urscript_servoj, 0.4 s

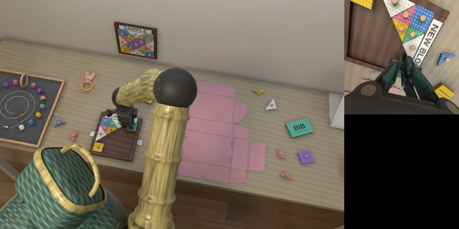R joints 132 -12 41 112 -46 -32 -36, 542 178 848, 0 0 -100, 91 42 0, 11. Torso joints 606. Base. Camera 22 -312 2251, 42 22 -88, 51 -86 3
servoj([2.3064, -0.2128, 0.7238, 1.9484, -0.8101, -0.5667, -0.6198])
rq_move(231)
set_torso([0.606])
set_base([0.000, 0.000, 0.0000])

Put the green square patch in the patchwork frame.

servoj([2.3015, -0.2203, 0.7195, 1.9463, -0.8119, -0.5597, -0.6162])
rq_move(240)
set_base([0.000, 0.000, 0.0002])
